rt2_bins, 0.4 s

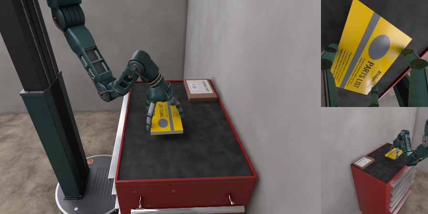R 444 -269 60, -4 0 -100, -100 -1 4, 147, tips 0 -94 147, 65 37 154, -67 38 154. Camera 428 -972 592, 3 82 -57, 100 -4 0

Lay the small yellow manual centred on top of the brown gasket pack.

0 174 192 129 128 129 136 27 128 129 128 129 128 128 127 128 128
